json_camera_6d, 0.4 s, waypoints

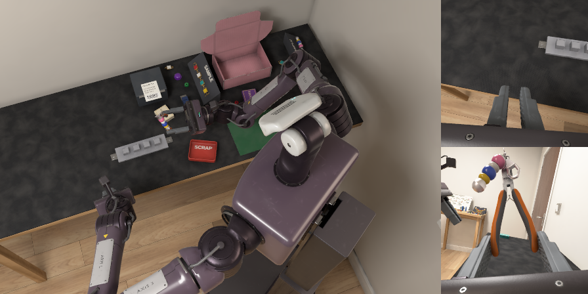R -177 -84 1528, -91 19 -36, -26 -95 16, 56. L -354 147 1442, -39 -17 90, 88 -37 31, 14. Base. Camera 1521, 2 -45 -90
{"right": {"position": [-0.177, -0.084, 1.528], "rotation": [0.315, -0.240, -0.918, -0.263, -0.952, 0.159], "gripper": 0.056}, "left": {"position": [-0.354, 0.147, 1.442], "rotation": [-0.281, -0.913, -0.297, 0.876, -0.370, 0.309], "gripper": 0.014}, "base": [0.000, 0.000, 0.000]}

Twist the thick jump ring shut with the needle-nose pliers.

{"right": {"position": [-0.177, -0.084, 1.528], "rotation": [0.316, -0.242, -0.917, -0.262, -0.952, 0.160], "gripper": 0.047}, "left": {"position": [-0.368, 0.172, 1.449], "rotation": [-0.420, -0.820, -0.388, 0.786, -0.543, 0.297], "gripper": 0.014}, "base": [0.000, 0.000, 0.000]}
